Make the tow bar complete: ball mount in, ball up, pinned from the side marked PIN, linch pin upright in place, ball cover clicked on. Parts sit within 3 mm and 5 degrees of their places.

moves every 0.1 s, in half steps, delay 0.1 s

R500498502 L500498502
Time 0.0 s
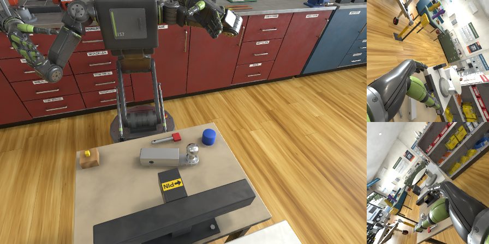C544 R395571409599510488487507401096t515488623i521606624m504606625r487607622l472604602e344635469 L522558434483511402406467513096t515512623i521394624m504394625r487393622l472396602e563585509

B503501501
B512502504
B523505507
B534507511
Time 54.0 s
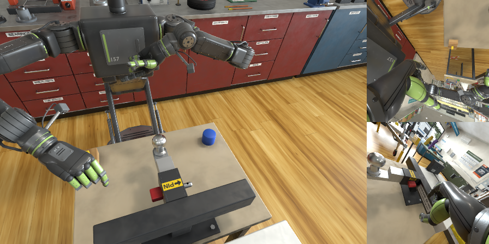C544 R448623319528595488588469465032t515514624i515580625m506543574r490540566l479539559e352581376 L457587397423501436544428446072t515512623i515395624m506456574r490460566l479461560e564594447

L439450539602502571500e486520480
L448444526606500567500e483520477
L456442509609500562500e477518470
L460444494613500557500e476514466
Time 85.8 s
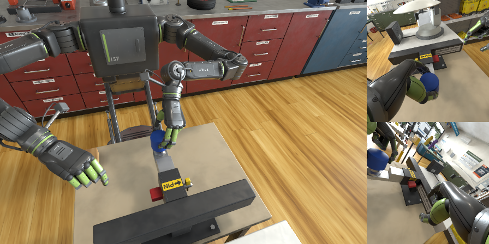C544 R448623319528595488588469465032t515514624i515580625m506543574r490540566l479539559e352582376 L488628360462590477452503588048t519487624i524424625m507423624r490457556l478459551e556600436

hold
hold
L499520502
L499510502
L499502502
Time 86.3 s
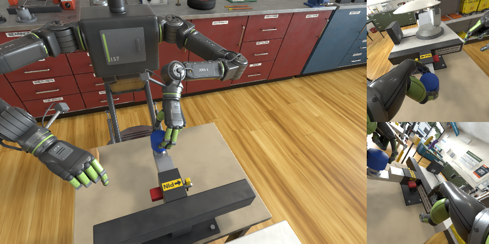C544 R448623319528595488588469465032t515514624i515580625m506543574r490540566l479539559e352582376 L488628360463590477452502588048t519487624i524424625m507423624r490457556l478459551e556600436

L499496502
L499492502
L499490502
L499490502
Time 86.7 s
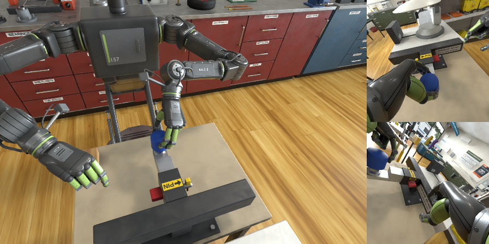C544 R448623319528595488588469465032t515514624i515580625m506543574r490540566l479539559e352582376 L488627360463590478452501588048t518487625i524424625m507423625r490457556l478459551e556599435

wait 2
Lt502461490i498519496m499519495
Lt501486498i499507499m500507498
Lt500501500i500499500m500499500
Lt500503500i500497500m501497500
Lt500505500i500495500m501495500
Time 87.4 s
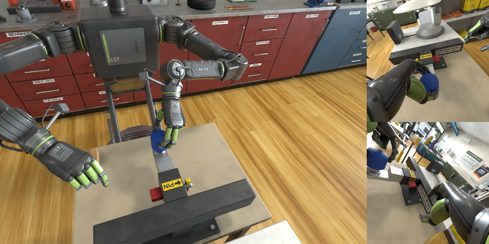C544 R448623319528595488588469465032t515514624i515580625m506543574r490540566l479539559e351581376 L488627360463590479452501588051t517488625i523423625m506422625r490457556l478459551e556599435

Lt500513499i500485500m500485500r500502504l500501504
Lt499510499i500489500m500487500r500501504l500501503
Lt498504500i500493500m499494500r500502507l501502506
Lt498498500m500501500l500501503
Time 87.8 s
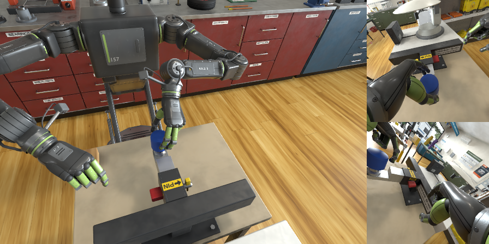C544 R448623319528595488588469465032t515514624i515580625m506543574r490540566l479539559e351581376 L487626360463590479452501588076t517500624i524410625m507408625r490459559l478460554e556599435

Lt499496500r500500504l500500503
Lr500500502l500500502
L501498503r500500502
Ll501500502
R504498501 L501494503r500500502
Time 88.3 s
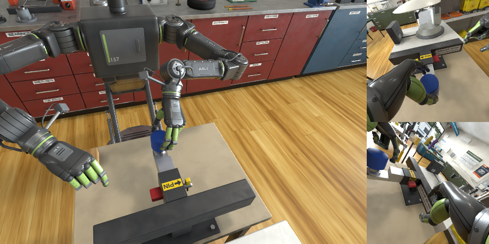C544 R448623319528595488588469465032t515514624i515580625m506543574r490540566l479539559e351581376 L488626360463590479452501588071t515496624i524410625m507410625r490459565l478461558e556599435

R520506503499500497500 L510478508l501500501
R540514502498500495500 L519458513
R563522502497498490500 L529450513498502499500
R578526501496498488500 L541452511499506497500
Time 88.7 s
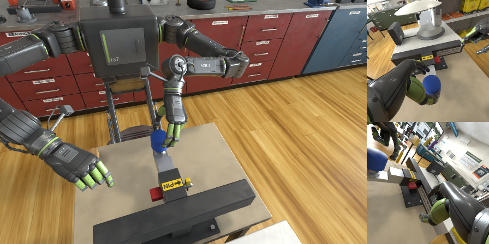C544 R452625319530595488588468465032t515514624i515580625m506543574r490540566l479539559e354583375 L489622361463590479452501588071t515496624i524410625m507410625r490459566l479460559e557597436

R585532501494500487500e557522478 L561464503495516492500e532472546
R583532501494500487500e558522481 L582476496492524486500
R570532502495500490500 L595486492489528483500
R554530505 L597488491489530483500
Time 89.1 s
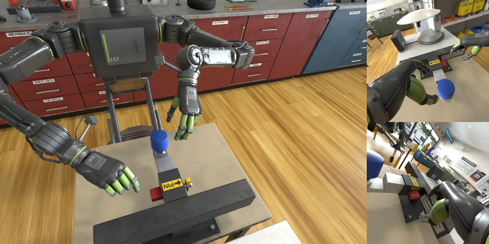C544 R472633319539591485585458467032t515514624i515580625m506543574r490540566l479539559e368589369 L505614361467592480464508593071t515496624i524410625m507410625r490459566l479461559e565591449

R539526504 L595490490489532483500
R528522504 L593488490487530483500
R516514504 L576490492490524486500
R506504502 L553492496493516489500
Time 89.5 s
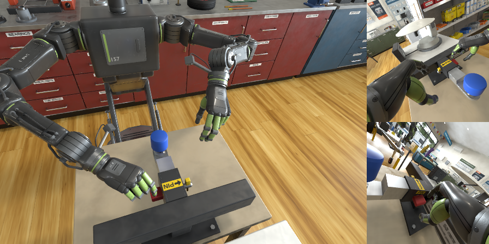C544 R480638319540590484584457467032t515514624i515580625m506543574r490540566l479539559e374591368 L523613359473594479485517597071t515496624i524410625m507410625r490459566l479461559e569590458

L524496498496508494500
R497498501 L506498500
hold
hold
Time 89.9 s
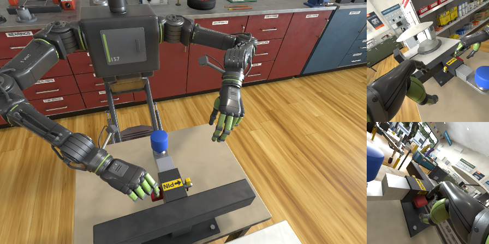C544 R481639319540590484584457467032t515514624i515580625m506543574r490540566l479539559e375591368 L531612359475594478493521598071t515496624i524410625m507410625r490459566l479461559e570590461

hold
hold
L495498502
R497498503 L493498502
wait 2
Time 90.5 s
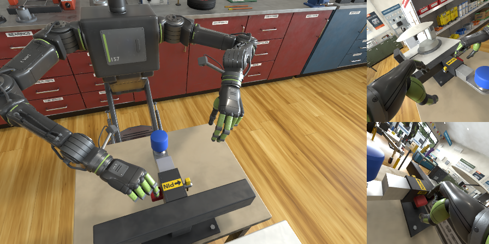C544 R481639319540590484584457467032t515514624i515580625m506543574r490540566l479539559e374591368 L530612359476594478493521598071t515496624i524410625m507410625r490459566l479461559e570590461

hold
R502502501
R505508498
R504508500
R502504501
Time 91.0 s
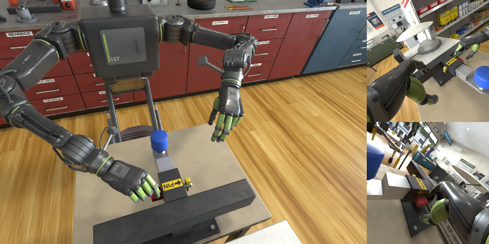C544 R481641319540590484584457467032t515514624i515580625m506543574r490540566l479539559e376593368 L530612359475594478493521598071t515496624i524410625m507410625r490459566l479461559e570590461

R499502502
R499502504
R497502503
R497500501
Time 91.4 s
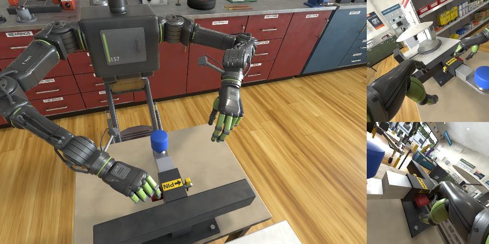C544 R482641319540590484584457467032t515514624i515580625m506543574r490540566l479539559e376593368 L530612359475594478493521598071t515496624i524410625m507410625r490459566l479461559e570590461

Ri500499500
hold
hold
hold
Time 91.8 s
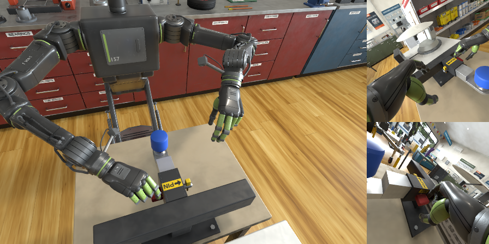C544 R482641319540590484584457467032t515514624i515580625m506543574r490540566l479539559e376594368 L530612359475594478493521598071t515496624i524410625m507410625r490459566l479461559e570590461

R499500504
R499502504
R499502502i500498500
Ri500499500
R497498501
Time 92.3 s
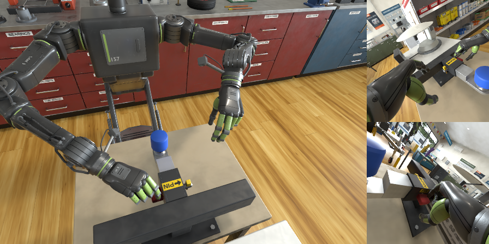C544 R482642319540590484584457467032t515514624i515579625m506543574r490540566l479539559e376594368 L530612359475594478493521598071t515496624i524410625m507410625r490459566l479461559e570590461

Ri500501500
hold
hold
hold
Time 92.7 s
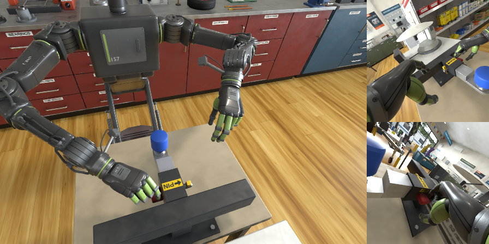C544 R482642319540590484584457467032t515514624i515580625m506543574r490540566l479539559e376594368 L530612359475594478493521598071t515496624i524410625m507410625r490459566l479461559e570590461

hold
hold
hold
R499490504
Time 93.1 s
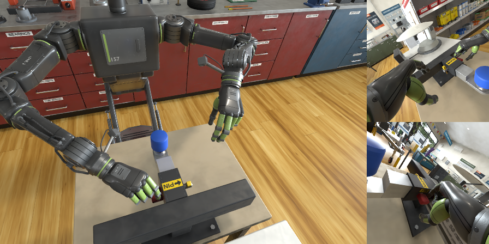C544 R482642319540590484584457467032t515514624i515580625m506543574r490540566l479539559e376594368 L530612359475594478493521598071t515496624i524410625m507410625r490459566l479461559e570590461

R497484508
R494486517
R490494526e485478501
R489498530e485478501
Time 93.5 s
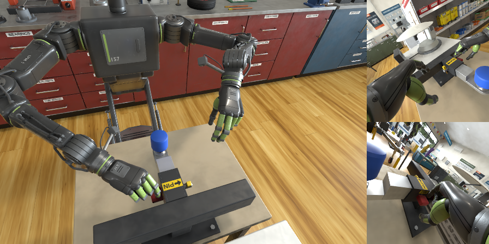C544 R481640321540590484584457467032t515514624i515580625m506543574r490540566l479539559e374590368 L530612359475594478493521598071t515496624i524410625m507410625r490459566l479461559e570590461

R490498528
R492500521
R496502511e495514502
R499506504e499520502
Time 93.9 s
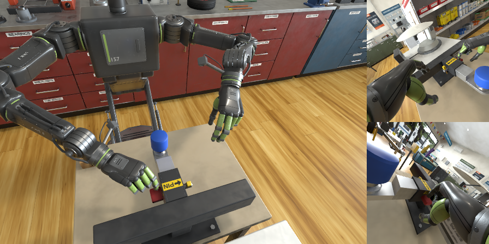C544 R479640325540590484584456467032t515514624i515580625m506543574r490540566l479539559e372588368 L530612359475594478493521598071t515496624i524410625m507410625r490459566l479461559e570590461

R499506502e502512501
R499504502e503500499 L497498501
R499502504 Le500496496
hold
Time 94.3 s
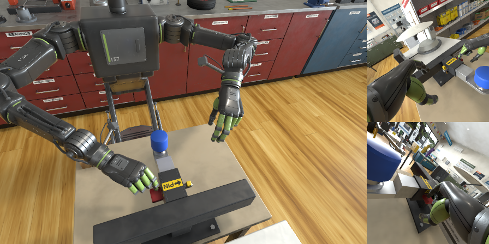C544 R479642325540590484584457467032t515514624i515580625m506543574r490540566l479539559e372590369 L530612358475594478493521598071t515496624i524410625m507410625r490459566l479461559e570590461

hold
hold
hold
hold
